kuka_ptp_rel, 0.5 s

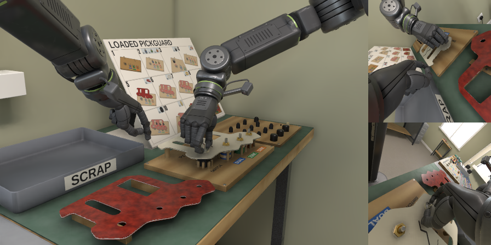R joints 69 15 -105 72 119 -50 -81, 434 41 29, -2 3 -100, -50 87 4, 10, tips 14 24 90, 15 55 91, 5 37 61, -8 34 55, -18 33 49. L joints 72 55 -103 97 98 -29 -48, 496 190 66, 13 4 -99, -27 96 0, 0, tips 28 -66 80, 24 -92 102, 5 -33 54, -8 -32 50, -19 -32 46. Torso joints 850. Base. Camera -68 461 273, 78 -57 -26, -59 -81 1

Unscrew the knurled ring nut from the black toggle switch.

R: PTP_REL {A1 13.93, A2 -3.35, A3 -23.28, A4 10.50, A5 -20.89, A6 30.34, A7 50.67}
R: GRIP(8.2)
R: SET_thumb({thumb_x 0.1, thumb_y 0.7, thumb_z 1.5})
R: SET_index({index_x 0.2, index_y 0.5, index_z 1.6})
R: SET_middle({middle_x -0.2, middle_y 0.0, middle_z 1.4})
R: SET_ring({ring_x 0.0, ring_y 0.2, ring_z 1.4})
R: SET_little({little_x -0.1, little_y 0.5, little_z 1.7})
L: PTP_REL {A1 -0.19, A2 -0.13, A3 0.04, A4 -0.27, A5 0.18, A6 0.08, A7 -0.28}
L: GRIP(0.3)
SET_torso({t1 1.2})
